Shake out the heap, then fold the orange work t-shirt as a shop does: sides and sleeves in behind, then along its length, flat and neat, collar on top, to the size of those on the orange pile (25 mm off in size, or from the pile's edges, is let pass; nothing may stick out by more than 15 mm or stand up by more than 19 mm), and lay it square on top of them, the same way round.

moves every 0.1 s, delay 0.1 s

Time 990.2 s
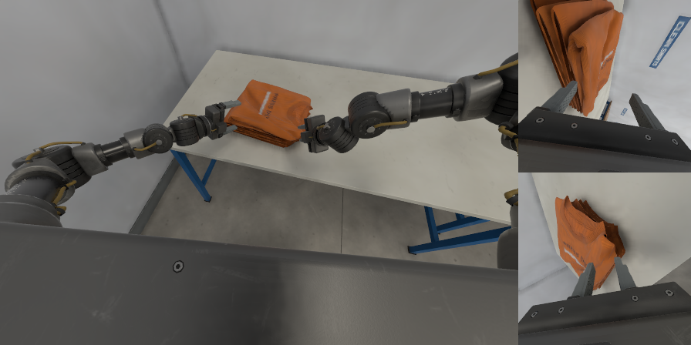C560 R540630368478571567523571433036e611546317 L480625387568531567522405522095e379594307 E505560

R487497505498495493500
R483496506497494491500
R480496507496492490500
R478495507495491488500
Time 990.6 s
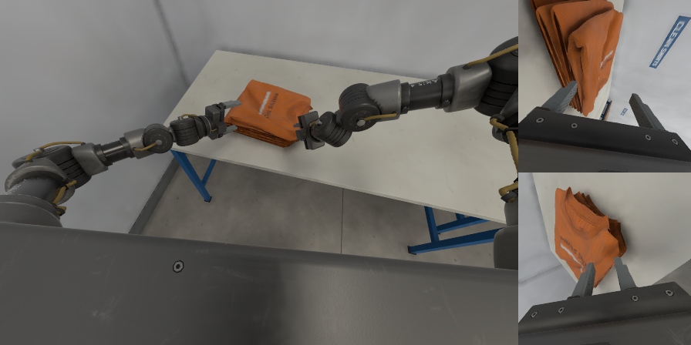C560 R534628370480575563535566433036e601541322 L480625387568531567522405522095e379594307 E505560

R477495508495490487500
R477494508495490487500
R477494508495491487500e457484508
R477494508496490487500e457485506
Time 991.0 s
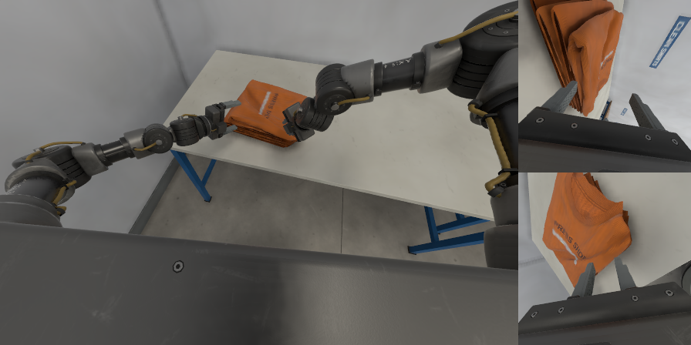C560 R525626374486582555555553435036e585535326 L480625387568531567522405522095e379594307 E505560

R477494509496490487500e458488504
R478495508496490488500e459492503
R478494508496491488500e457492501
R478494508495490487500
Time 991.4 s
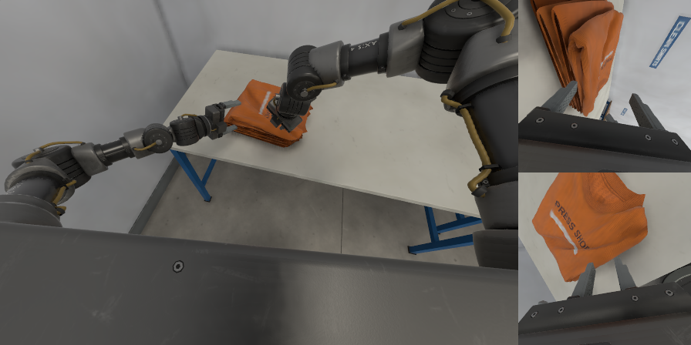C560 R516624377494587549572538441036e567531327 L480624387568531567522405522095e379594307 E505560

R477494508495490487500
R477493509496490487500
R478494509496491487500
R478494509496491488500e456509493
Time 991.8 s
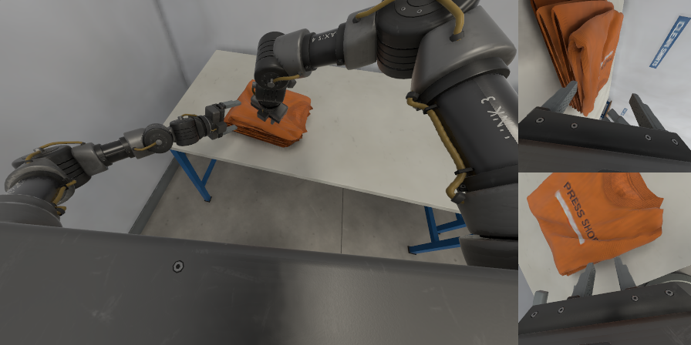C560 R506621381504590543585520451036e548530325 L480624387568531567522405522095e379594307 E505560

R480494507496491489500e459513493
R483495506497492490500e463511491
R487496505498494492500e469510491
R491498503499496495500e477511494
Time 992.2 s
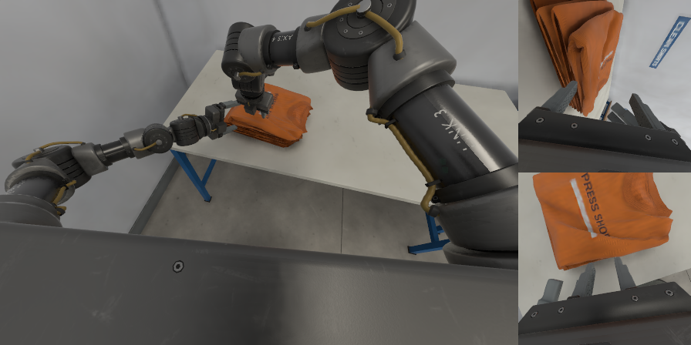C560 R498620384513591539592504461036e533535322 L480625387568531567522405522095e380594307 E505560

R496498502499498497500
hold
hold
R500500500
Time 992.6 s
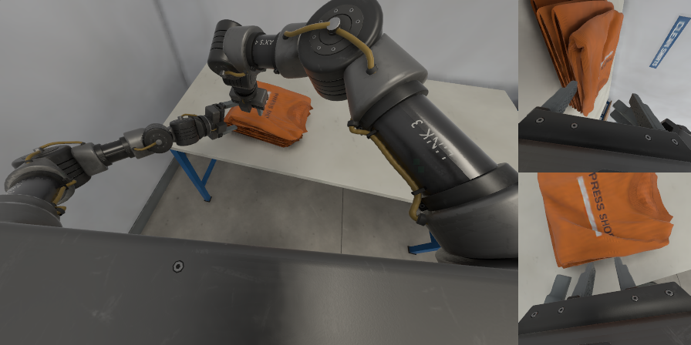C560 R497619385515591537593499463036e530536321 L480624387568531567522405522095e379594307 E505560

hold
hold
hold
hold
L498501496500502500496
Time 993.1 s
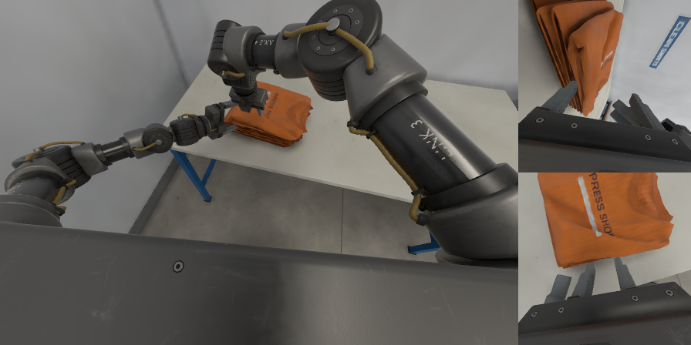C560 R497619385515591538593500463036e530536321 L480624387568531567522405522095e379594307 E505560

L494502492500505500490
L490504488500509500500
L487505485500512500482
L485506481500515500500
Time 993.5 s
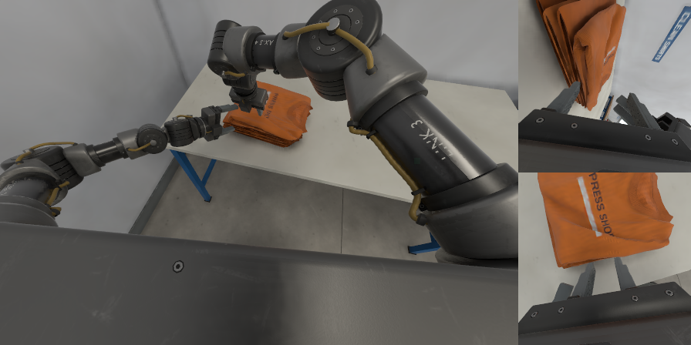C560 R497619385515591538593500463036e530536321 L476626383575531559524405519077e375591304 E505560

L483506479500517500492
L484506479500518500500
L484505480500518500495
L485505481499518500500
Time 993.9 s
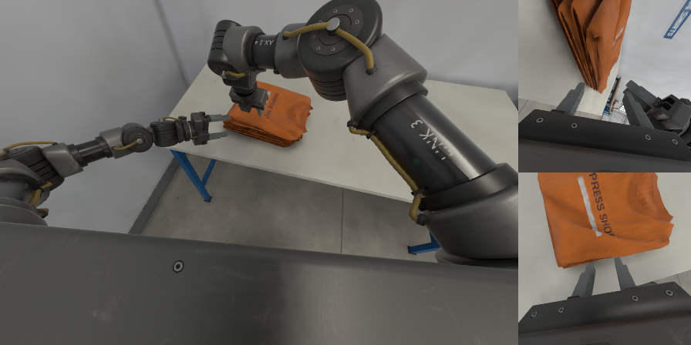C560 R497619385515591538593500463036e530536321 L470628374587531539528405512064e369587301 E505560

L486505482499518500496
L487504483500518500500
L487504483500518500497
L487504483500518500500
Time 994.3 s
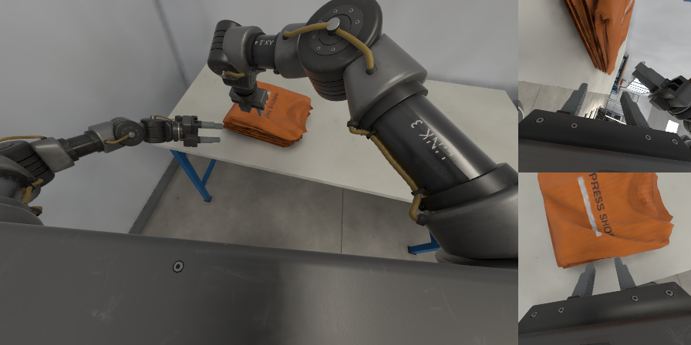C560 R497619385515591538593500463036e530536321 L464630367594531516530405505057e368582303 E505560

L488503484500518500496
L488503484500518500500
L489503485500518500497
L489503486500517501500
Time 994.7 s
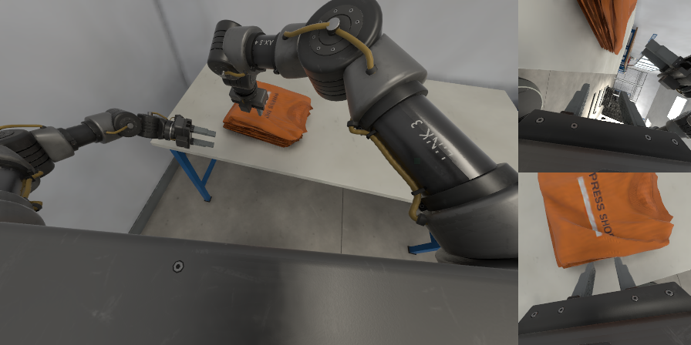C560 R497619385515591538593500463036e530536321 L458631360595530492530405497050e371578308 E505560

L490502487500517501500
L491502488500516500500
L493502490500515500496
L495501493500512501500
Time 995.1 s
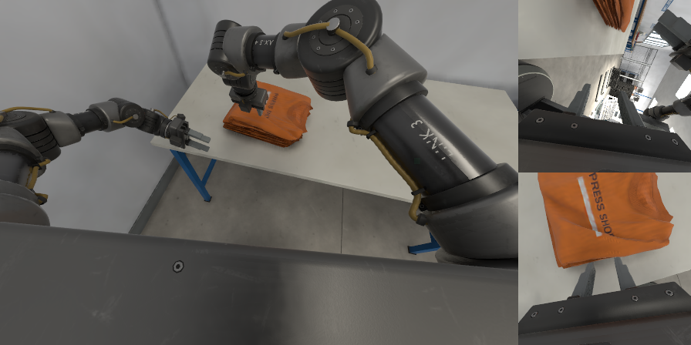C560 R497619385515591538593500463036e530536321 L454632355591530472529405491046e377573316 E505560

L497500496500508501500
hold
hold
hold
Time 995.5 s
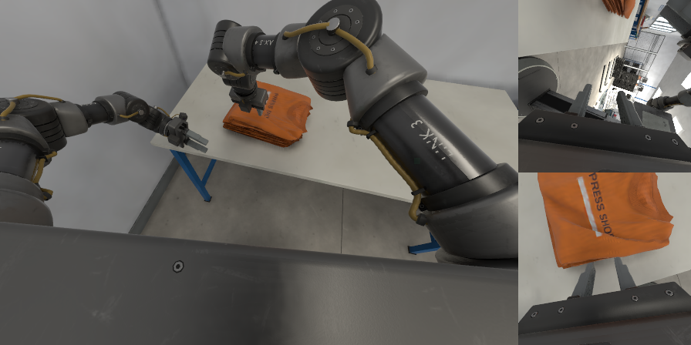C560 R497619385515591538593500463036e530536321 L453632354589531465529405489046e380570319 E505560

L500500499
hold
hold
Re503505502
Re505510503 L500500500
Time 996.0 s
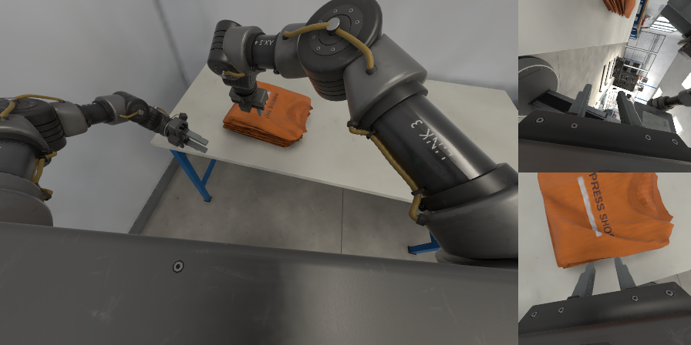C560 R497619385515591538593500463036e530537321 L453633354589531465529405489046e380570319 E505560

Re506513504
Re505515503
hold
hold
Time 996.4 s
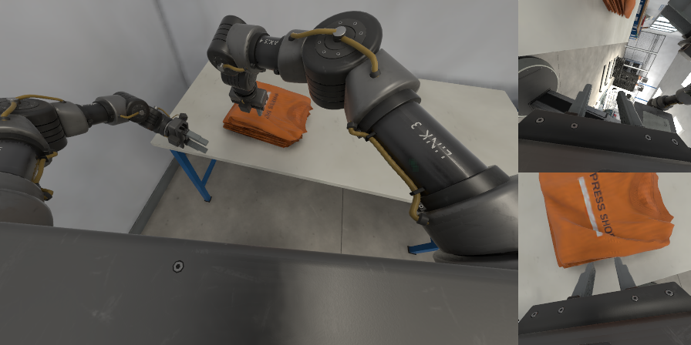C560 R497620385515591538593500463036e532542322 L453633354589531465529405489046e380570319 E505560

hold
hold
B502500500
B512500500
B527500500
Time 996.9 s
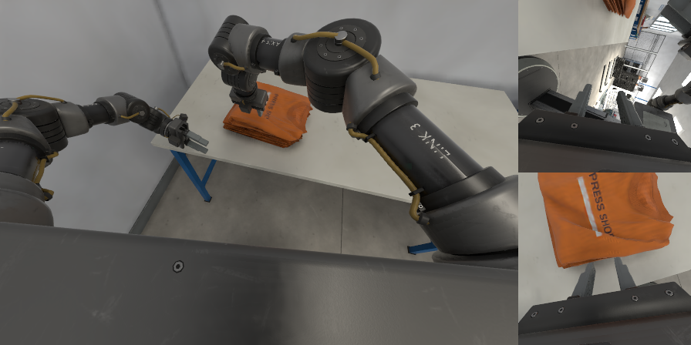C560 R497619385515591538593500463036e532543324 L453633355589531465529405489046e381571321 E505560

B543500500
B550500499
B551500499
B543500500
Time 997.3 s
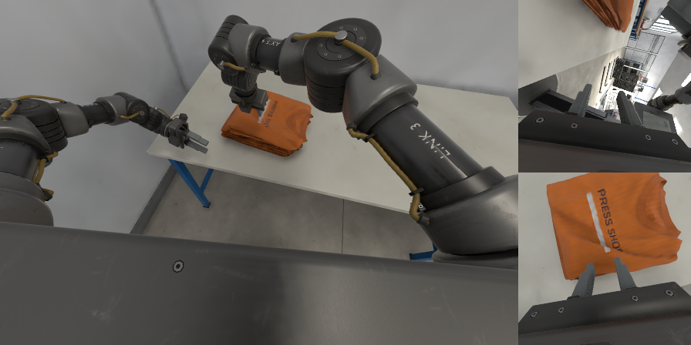C560 R497620385515591538593500463036e532542324 L453633354589531465529405489046e381571321 E505560

B529500500
hold
hold
hold
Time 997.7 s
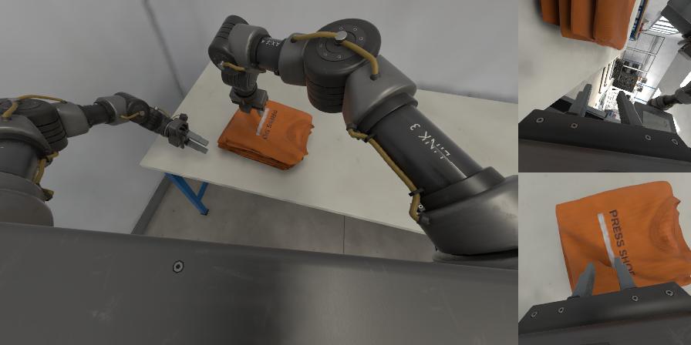C560 R497620384515592537593499463036e532542320 L453634353589531465529405489046e380570317 E505560

hold
hold
hold
hold
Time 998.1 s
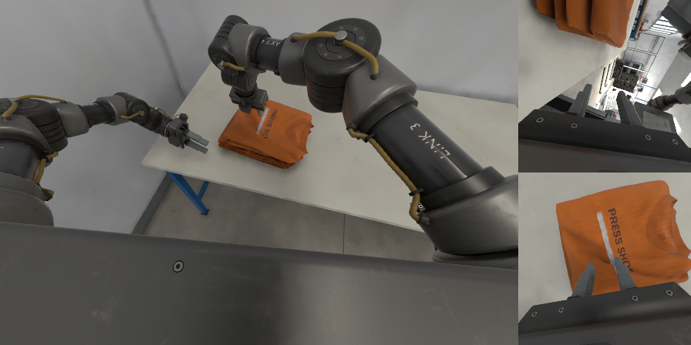C560 R497620385515591538593500463036e532542322 L453633354589531465529405489046e380571319 E505560

hold
hold
hold
hold
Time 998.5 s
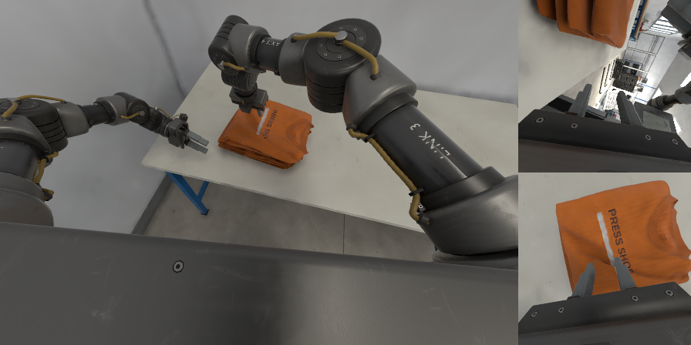C560 R497619385515591538593500463036e532543323 L453633355589531465529405489046e380571320 E505560

B506500500
B519500500
B535500500
B547500500
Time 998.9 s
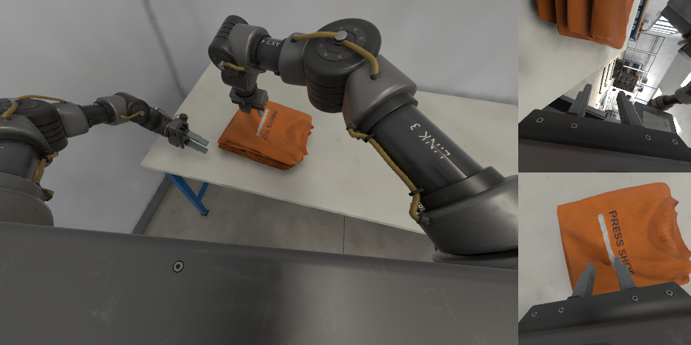C559 R497619386515591538593500463036e532543327 L453632355589531466529405488046e381571324 E505560

B555500500
B554500500
B547500500
B534500501
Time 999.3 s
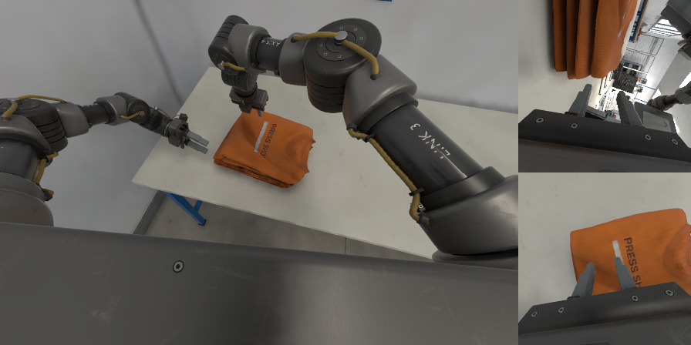C560 R497620384515592537593500463036e532542323 L453634354589531465529405489046e381570320 E505560

B517500501
hold
hold
hold
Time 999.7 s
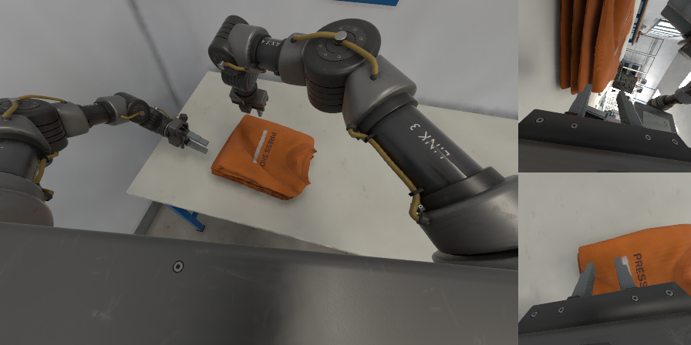C560 R497620385515591537593500463036e532542322 L453633354589531465529405489046e381570319 E505560

hold
hold
L501501500
L503501498
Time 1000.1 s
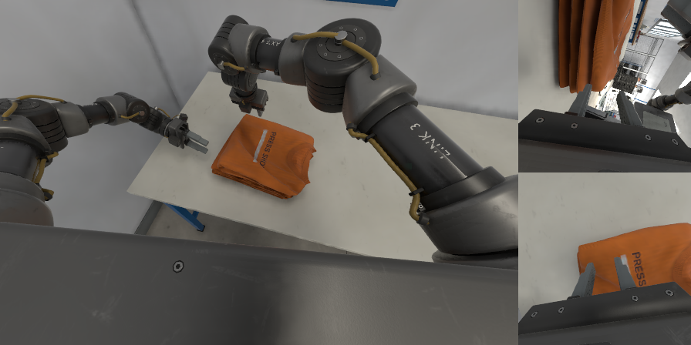C560 R497620385515591538593500463036e532542322 L453633354589531465529405489046e380571319 E505560

L505503497
L506505497500500500503
L507506497
L508507497
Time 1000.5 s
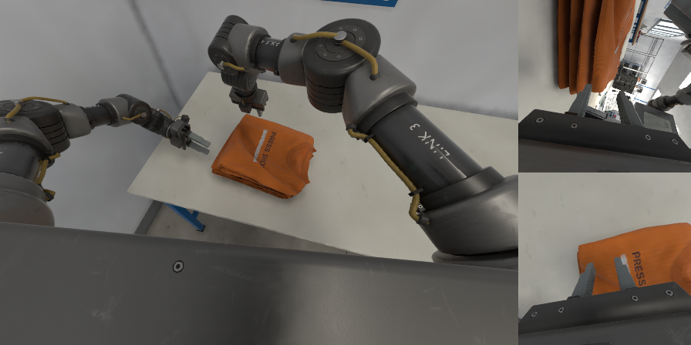C560 R497619385515591538593500463036e531543322 L455635353589531465529405489049e381572319 E505560

L508507496
L507505496
L505504497
L504503498
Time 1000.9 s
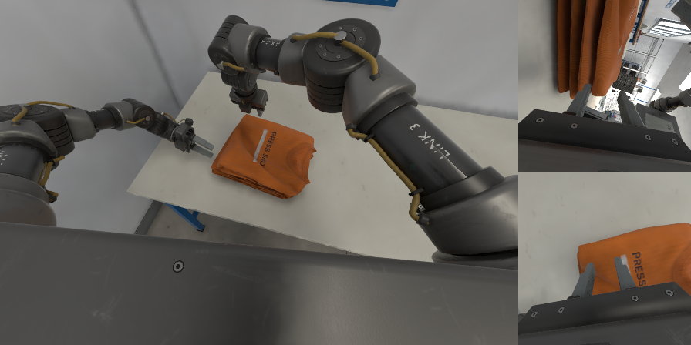C560 R497619385515591538593500463036e531543322 L458637352589531465529405489049e382574319 E505560

hold
hold
hold
hold
L501500500
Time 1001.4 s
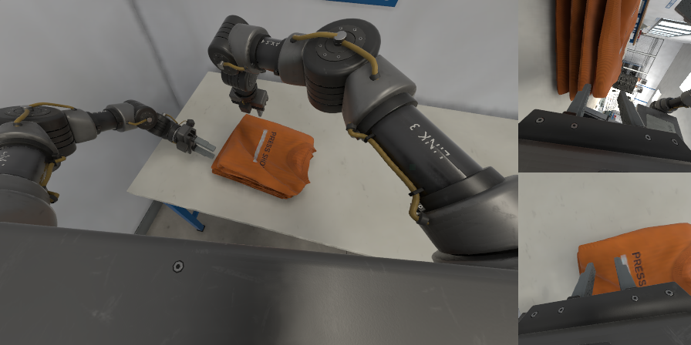C560 R497620385515591538593500463036e531543322 L459638352589531465529405489049e382575319 E505560

L502500499
L503500498500501500500
L504500498
L505500498
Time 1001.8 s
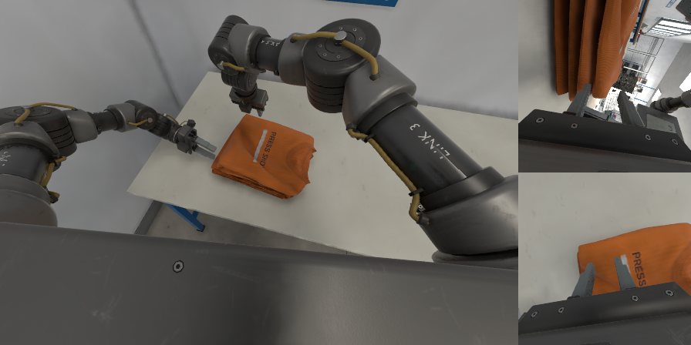C560 R497620385515591538593500463036e531542322 L460638351588531465529405489049e382575319 E505560

L506500497
L505500497
L505500497
L505500497
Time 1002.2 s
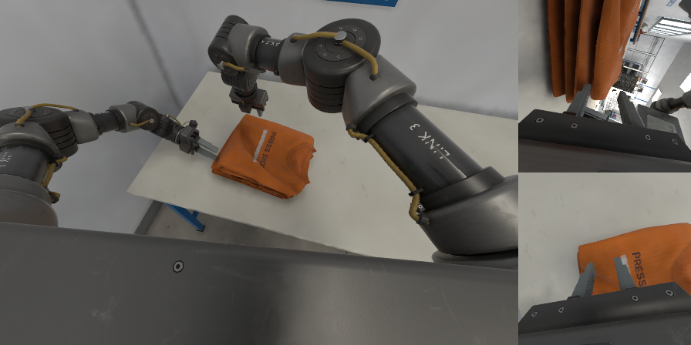C560 R497620385515591538593500463036e531542322 L462638350588531465529405489049e382576319 E505560

L505500498
L505500498
L506499497
L506499497
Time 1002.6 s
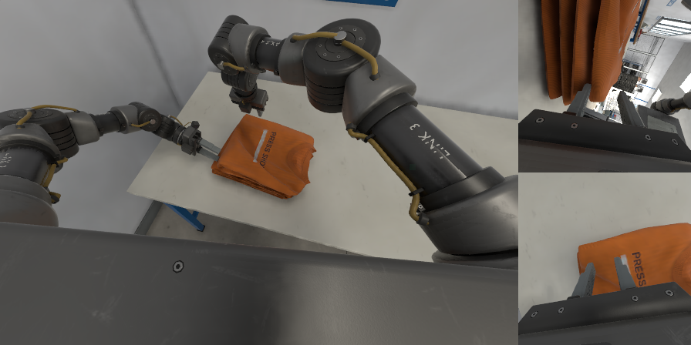C560 R497620385515591538593500463036e531542322 L464638349588531465529405489049e382576319 E505560

L505500498
L505500498
L506500498
L506500497
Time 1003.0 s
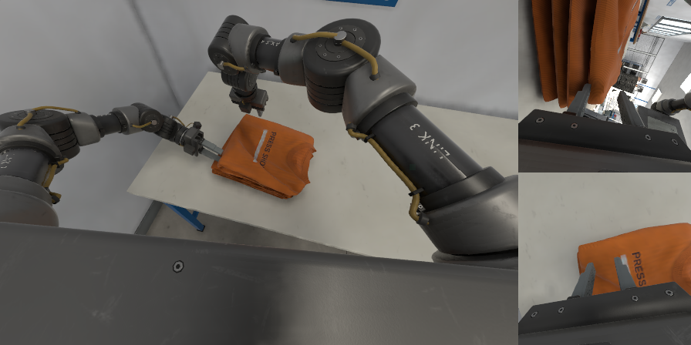C560 R497620385515591538593500463036e531542322 L466638348588531465529405489049e382577318 E505560

L505500497
L505500498
L505500499
L505500498
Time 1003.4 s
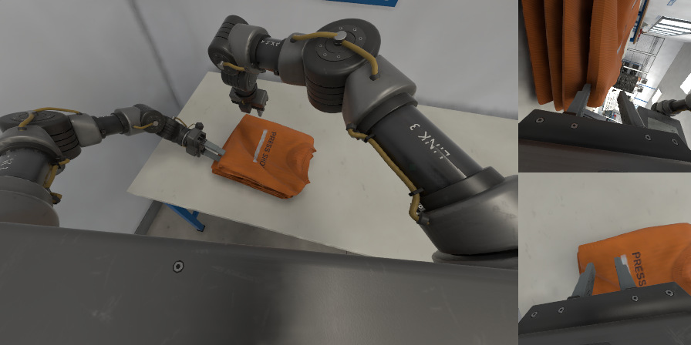C560 R497620385515591538593500463036e531542322 L468638348588531465529405489049e383578318 E505560

L504500498
L503500499
L502499499
hold
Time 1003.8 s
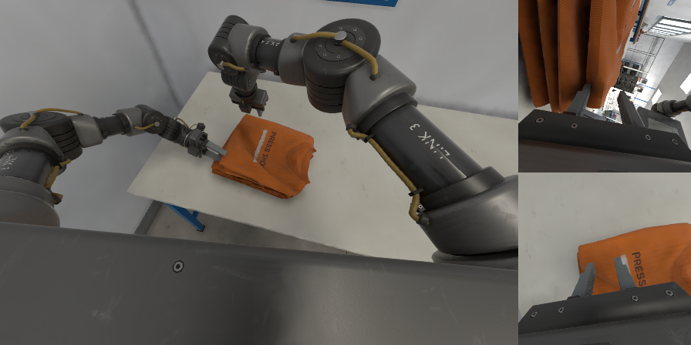C560 R497620385515591538593500463036e531542322 L470638347588531465529405489049e383578318 E505560

hold
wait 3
L500502500500500500495
L501503500500500500489
L501504499
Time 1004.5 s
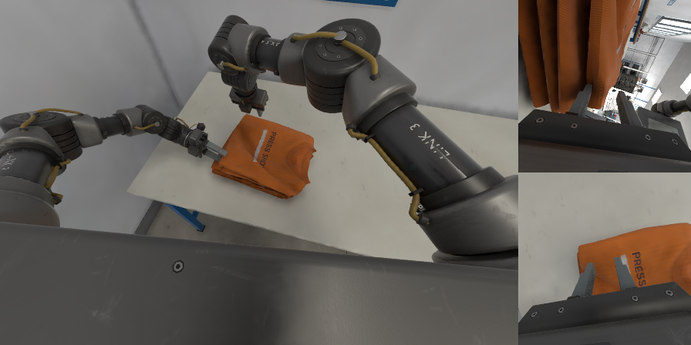C560 R497620385515591538593500463036e531542322 L470639347588531465529405489038e383578318 E505560

L501504499500500500494
L501503500
L501502500500499500496
L500502500
